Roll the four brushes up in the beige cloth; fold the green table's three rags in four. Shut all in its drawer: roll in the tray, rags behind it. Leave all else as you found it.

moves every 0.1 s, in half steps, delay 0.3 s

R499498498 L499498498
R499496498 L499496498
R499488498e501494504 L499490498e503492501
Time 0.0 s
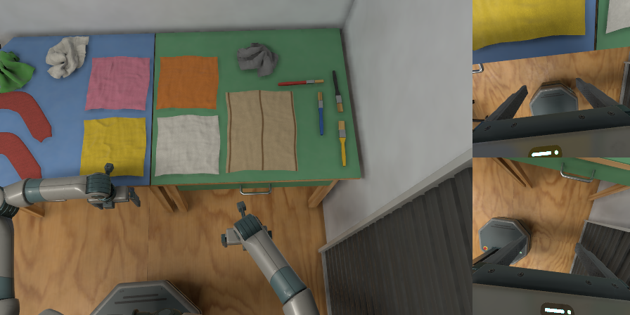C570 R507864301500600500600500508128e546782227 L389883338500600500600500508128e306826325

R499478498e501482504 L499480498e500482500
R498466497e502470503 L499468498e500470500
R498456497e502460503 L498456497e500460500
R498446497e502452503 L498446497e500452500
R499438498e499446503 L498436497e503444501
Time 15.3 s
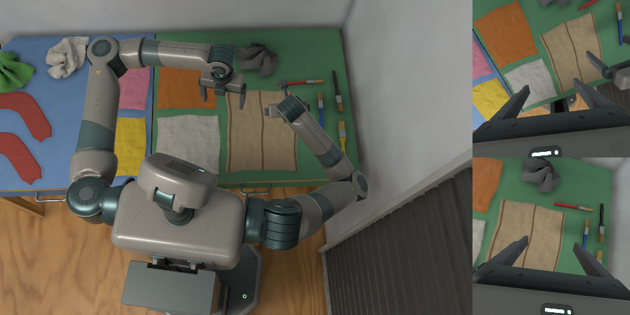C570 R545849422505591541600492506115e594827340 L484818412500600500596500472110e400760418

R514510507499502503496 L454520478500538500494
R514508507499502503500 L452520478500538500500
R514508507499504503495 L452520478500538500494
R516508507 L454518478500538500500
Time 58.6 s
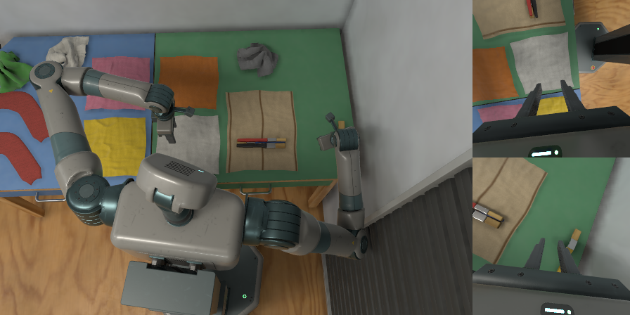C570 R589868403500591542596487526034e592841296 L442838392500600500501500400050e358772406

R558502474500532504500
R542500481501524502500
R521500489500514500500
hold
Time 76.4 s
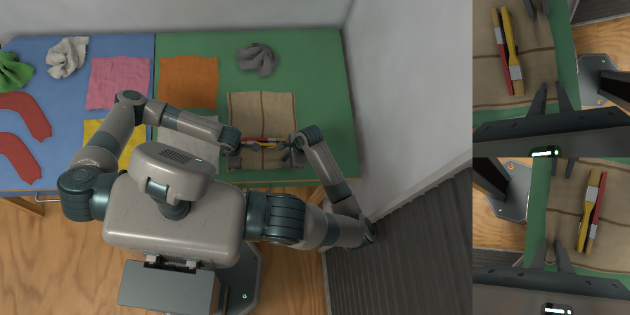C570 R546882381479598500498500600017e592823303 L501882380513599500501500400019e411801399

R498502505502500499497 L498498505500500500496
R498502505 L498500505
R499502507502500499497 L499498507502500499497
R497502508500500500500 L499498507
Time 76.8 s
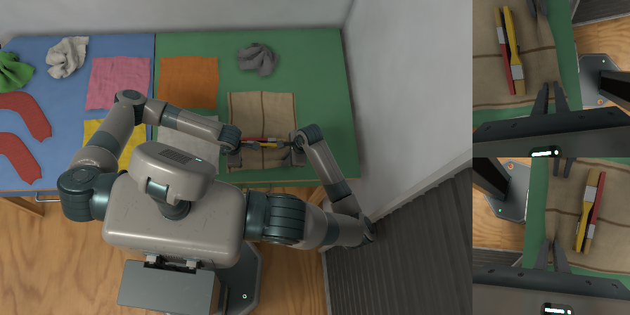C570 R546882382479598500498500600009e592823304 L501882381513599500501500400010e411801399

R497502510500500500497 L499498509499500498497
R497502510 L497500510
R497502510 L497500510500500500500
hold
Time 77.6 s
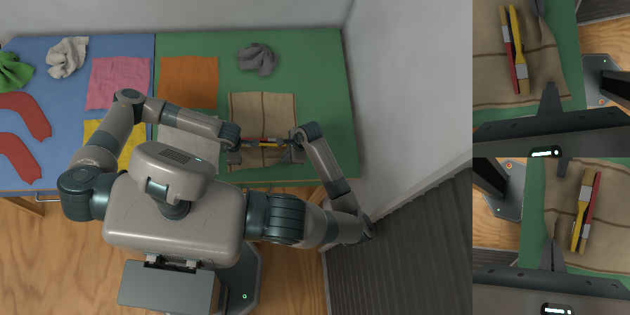C570 R545882385479598500498500600002e591823306 L501882384514599501501501400000e410800400

L500494494500500500510
L501490491500500500520
L501488487
L501490487500500500508
L501494487
L500496485500500500508
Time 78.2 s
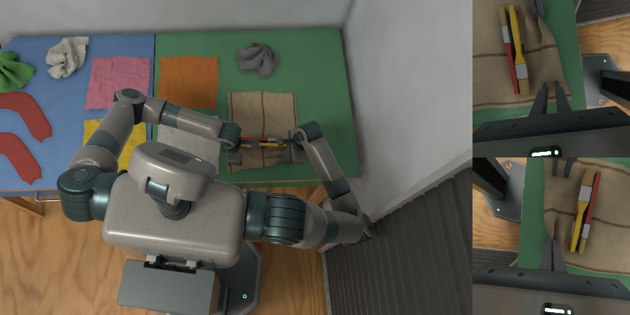C570 R545882385479598500498500600002e591823307 L502881383514599501501501400020e411800400

L500498485
L499500487
L499504492
L498506496
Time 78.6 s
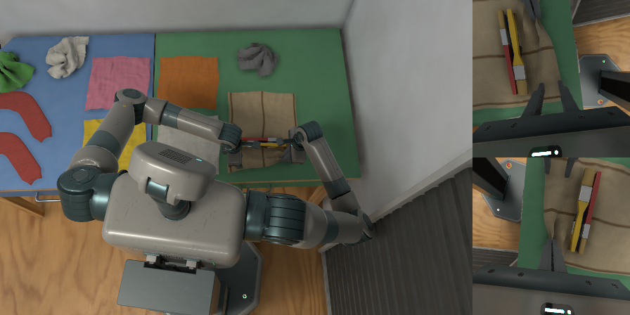C570 R545882385479598500498500600002e591823307 L502881381513599501501501400036e411800400

L499510498e500500500
L499510498
L499508498
hold
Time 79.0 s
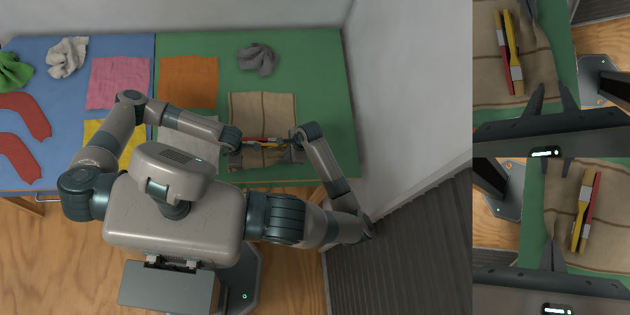C570 R545882385479598500498500600002e591823307 L502881380513599501501501400036e412801399

hold
L498502501499500498493
L497502503
L496502506502500499496
L496502506502500499493
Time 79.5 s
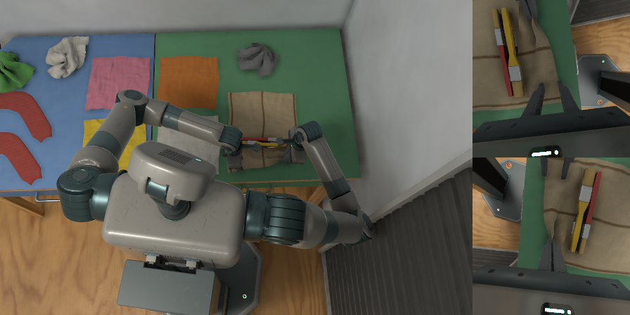C570 R545882385479598500498500600002e591823307 L502882380513599500501500400036e412801399

L498502505
L498502505500500500494
L499502507
L499502507500500500496
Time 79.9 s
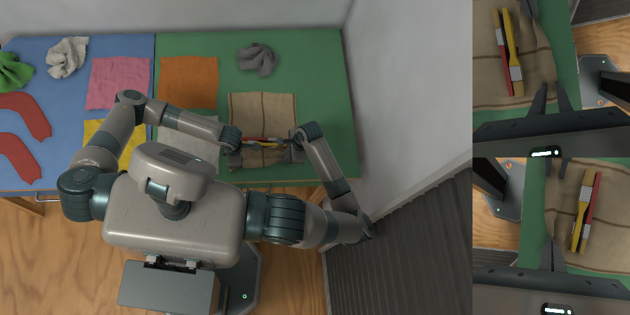C570 R545882385479598500498500600002e591823307 L502882380514599501501500400022e411801399

L499502507
L496502506502500499496
L497502508
L496502506500500500497
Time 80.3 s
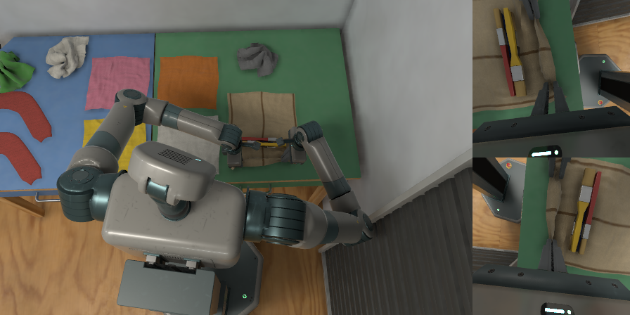C570 R545882385479598500498500600002e591823307 L502882381514599500501500400013e411800400

L497502508
L496502506500500500497
L497502508
hold
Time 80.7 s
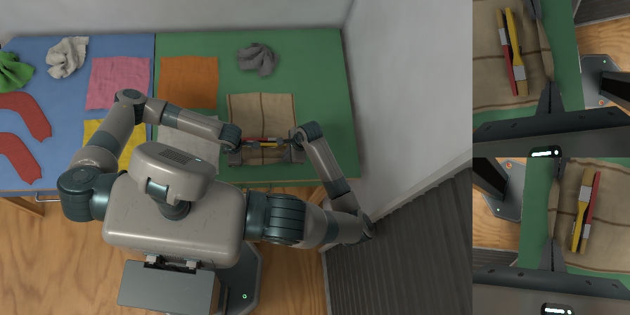C570 R545882385479598500498500600002e591823307 L502882382514599500501500400003e411800400

L498502505
hold
hold
hold
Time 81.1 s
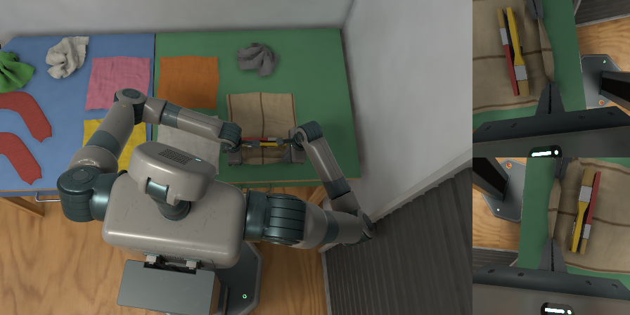C570 R545882385479598500498500600002e591823307 L502882383514599500501500400002e411800400

hold
R499498498500500504500e497504497 L494500502
R500496500499500509500 L494494502
R500490500499500513500 L493490505
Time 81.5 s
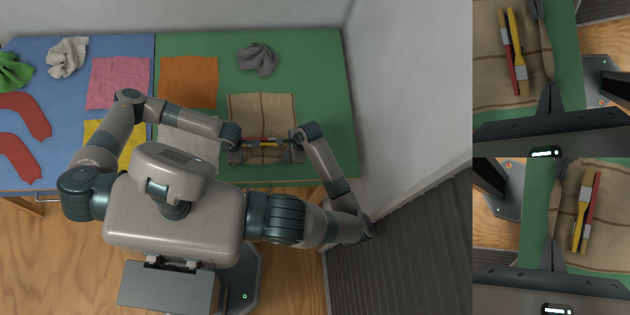C570 R545882385479598500498500600002e591823307 L502882383514599500501500400002e411800400

R500486500500500515500 L493484505
R500480504500502517500 L494478507496500500500
R499474507499500518500 L496472510491500499500
R500470515498500516500 L496470517486498497500
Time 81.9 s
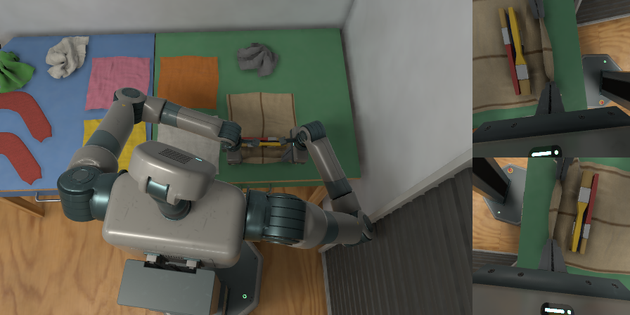C570 R546881385472596499498500600002e592823306 L502881384514599500501500400002e410799400

R500466522496500517500 L498468520481498497500
R500466526495500515500 L495470526477500496500
R499468530493502514500 L497470529474500495500
R499472535490502513500 L495474535472500494500
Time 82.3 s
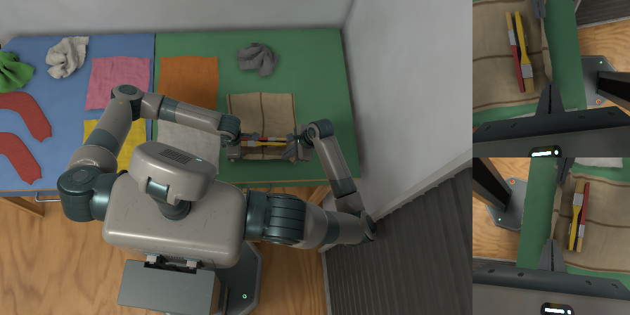C570 R545877387464593498498501600002e593822307 L502877387516599494501494400002e408797402

R500478537487500510500 L495478536469498493500
R499484539484500509500 L496484538467498492500
R499490539483500505500 L496492538465498493500
R500494537480500504500e487486579 L496496538467498492500
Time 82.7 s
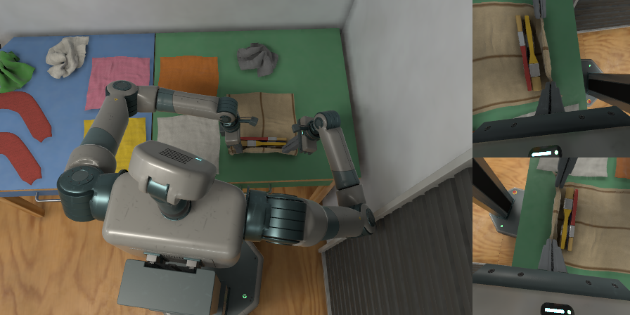C570 R545873393456590494499506600002e592821314 L502872392519596479501478402002e405794404

R499498535478500500500e495474582 L497500534467498494500
R501500534476500499500e501464586 L496500532470498495500
R502502532473502498500e500460589 L497502529472498494500
R501502528471502499500e494458591 L496504528474498495500
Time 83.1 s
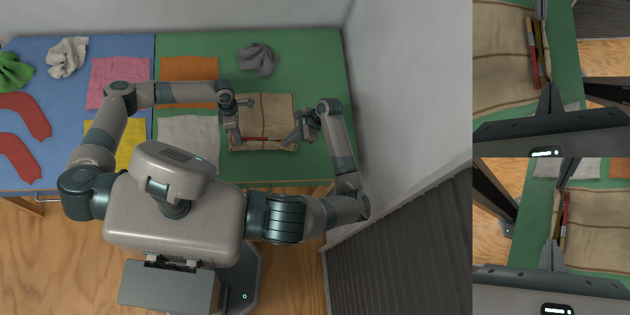C570 R545872399453587484498517599002e590819326 L502872399523589461501460409002e405795403

R501502523471500499500e488460587 L495506524477498496500
R500500517480500498500e488470565 L495504515
hold
hold
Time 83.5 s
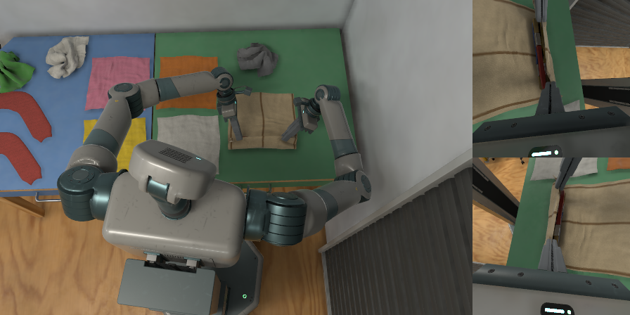C570 R545873404453583471498532595002e590813339 L502872404526581448501446416002e410797402

hold
L497498497500500500500
hold
hold
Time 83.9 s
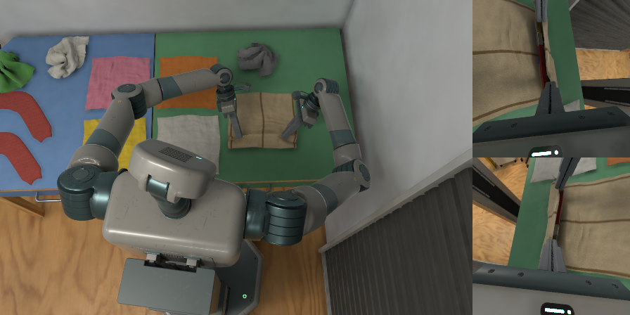C570 R545873405453582467498537593002e589811343 L502873405526580446501443418002e411797402

R502500504 L495502504
R499502509499500498510 L496506512500500500510
R501502513499500498507 L495506515500500500507
R500502511499500498509 L497504514500500500508
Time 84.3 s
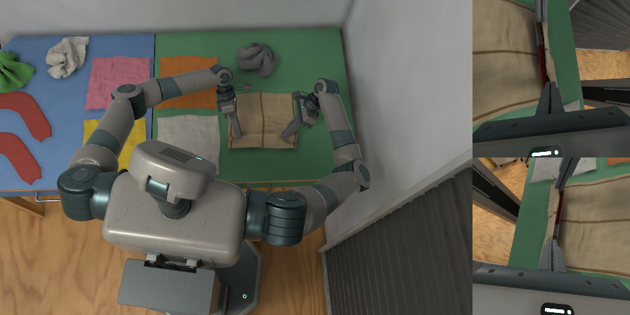C570 R545873406453582467498537593002e589811344 L502873405527580446501443418002e411797402

R499500509 L497502510
R498500505 L499500507
R497500508 L497502508
R496502510 L497502510
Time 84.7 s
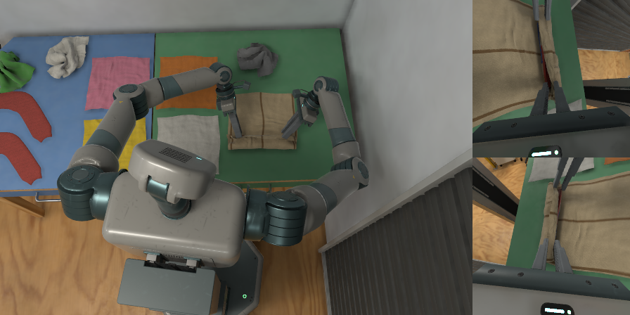C570 R545874408454582466499537593017e588811346 L501874408526579445501443418016e413797402

R497506514 L497506514
R498508516 L498508516
R499510518 L498510516
R498510516 L498510516
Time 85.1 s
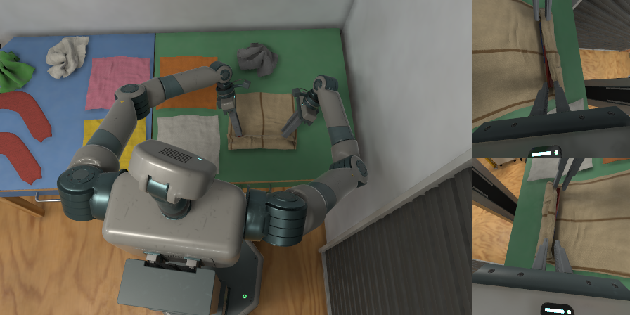C570 R545875410454582466499537593017e587811348 L501875410527579445501443418016e414797402

R498508516 L498508516
R498506516 L498506516500500500503
R497500519 L497502519
R496496523500500500504 L498496522
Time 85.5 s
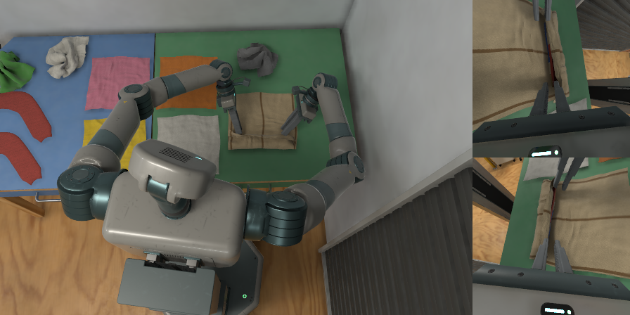C570 R545877413454582466499537593017e584810351 L501877413526579445501443418016e417797401

R496488523 L498488522
R498482520500500500505 L498482520500500500506
R499472513506500500500 L496474512504500500500
R501464502511500500505 L494464502511500500505e468478517
